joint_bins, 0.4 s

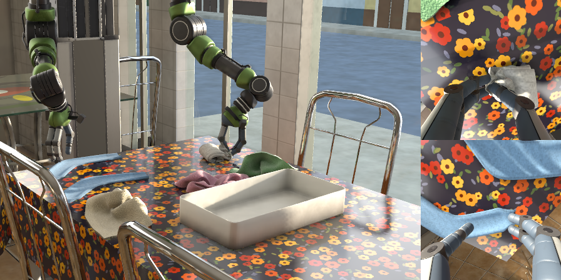R joints 18 -15 93 21 -111 32, 292 -250 851, 3 0 -100, 67 -75 2, 59, tips 0 -39 145, 12 38 147, -12 38 147. L joints 24 12 53 33 -102 41, 420 291 810, -6 -14 -99, -36 -92 15, 0, tips 0 3 146, 12 -9 146, -12 -8 146. Torso joints 813. Base. Camera 2038 -905 1391, -79 55 -26, 56 83 2

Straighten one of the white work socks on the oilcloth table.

128 128 128 128 128 128 119 128 128 128 128 128 128 128 128 128 128 129 126 128 129 127 0 128 128 128 128 128 128 128 128 128 128 128 128 128
